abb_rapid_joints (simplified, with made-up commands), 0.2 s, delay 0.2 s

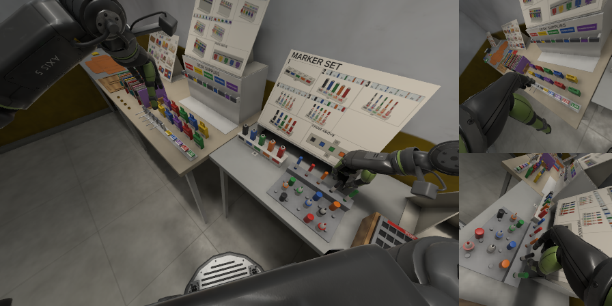R joints 87 122 -92 129 106 -52 -29, 266 -418 105, 0 0 -100, 87 50 0, 13, tips 15 27 124, 16 66 125, 6 44 75, -10 40 66, -21 39 59. L joints 100 28 -71 90 -113 96 -123, 555 98 300, 0 0 -100, -100 0 0, 96, tips 15 12 123, 21 -106 124, 4 -106 125, -13 -107 122, -28 -104 102. Torso joints 378. Base. Camera 97 -19 524, 64 -14 -75, -21 -98 0
T_ROB_R: MoveAbsJ [87.3,121.7,-91.9,129.0,105.7,-52.2,-29.3], v10, fine, tool0;
T_ROB_R: g_MoveTo 12.5;
T_ROB_R: Set_thumb [14.7,27.1,123.8];
T_ROB_R: Set_index [15.5,65.8,125.1];
T_ROB_R: Set_middle [6.3,43.6,74.8];
T_ROB_R: Set_ring [-10.1,40.0,65.7];
T_ROB_R: Set_little [-21.1,39.3,59.4];
T_ROB_L: MoveAbsJ [100.4,27.8,-70.7,90.2,-113.4,95.7,-122.8], v10, fine, tool0;
T_ROB_L: g_MoveTo 96.0;
T_ROB_L: Set_thumb [15.1,12.0,123.1];
T_ROB_L: Set_index [21.1,-105.6,124.2];
T_ROB_L: Set_middle [4.0,-106.2,125.3];
T_ROB_L: Set_ring [-12.6,-106.9,121.5];
T_ROB_L: Set_little [-28.1,-104.4,102.2];
Set_torso [378.2];
Set_base [0.0,0.0,0.0];

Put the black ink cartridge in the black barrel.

T_ROB_R: MoveAbsJ [86.9,121.7,-93.3,129.1,104.9,-50.6,-29.6], v30, fine, tool0;
T_ROB_R: g_MoveTo 4.5;
T_ROB_R: Set_thumb [14.8,32.8,123.8];
T_ROB_R: Set_index [15.6,59.1,125.2];
T_ROB_R: Set_middle [5.4,43.6,74.4];
T_ROB_R: Set_little [-20.8,39.3,59.5];
